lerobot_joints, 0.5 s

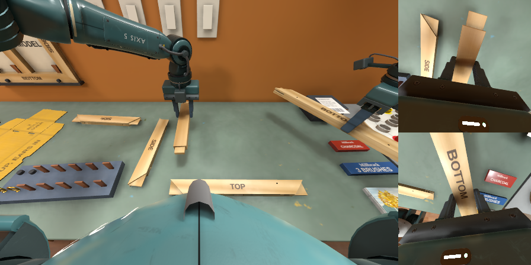R joints 134 81 -119 106 -81 102 -5, 380 -432 959, 1 0 -100, 49 -87 1, 42. L joints 121 12 -127 83 -53 68 53, 497 55 903, -1 -1 -100, -1 -100 1, 40. Torso joints 290. Base. Head 0 47. Camera 109 -1 1217, 68 0 -73, 0 -100 0
{"right_j1.pos": 134.0, "right_j2.pos": 81.2, "right_j3.pos": -119.5, "right_j4.pos": 106.1, "right_j5.pos": -80.5, "right_j6.pos": 101.6, "right_j7.pos": -5.5, "right_grip.pos": 38, "left_j1.pos": 120.9, "left_j2.pos": 11.6, "left_j3.pos": -127.3, "left_j4.pos": 83.2, "left_j5.pos": -52.9, "left_j6.pos": 67.7, "left_j7.pos": 53.2, "left_grip.pos": 36, "t1.pos": 289.6, "forward.pos": 0.0, "left.pos": 0.0, "turn_left.pos": 0.0, "pan.pos": 0.0, "tilt.pos": 47.1}

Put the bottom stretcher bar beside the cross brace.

{"right_j1.pos": 134.1, "right_j2.pos": 81.3, "right_j3.pos": -119.4, "right_j4.pos": 106.2, "right_j5.pos": -80.5, "right_j6.pos": 101.6, "right_j7.pos": -5.4, "right_grip.pos": 29, "left_j1.pos": 121.0, "left_j2.pos": 11.7, "left_j3.pos": -127.3, "left_j4.pos": 83.3, "left_j5.pos": -52.9, "left_j6.pos": 67.8, "left_j7.pos": 53.2, "left_grip.pos": 27, "t1.pos": 289.7, "forward.pos": 1.0, "left.pos": -69.9, "turn_left.pos": 0.1, "pan.pos": 0.0, "tilt.pos": 47.0}
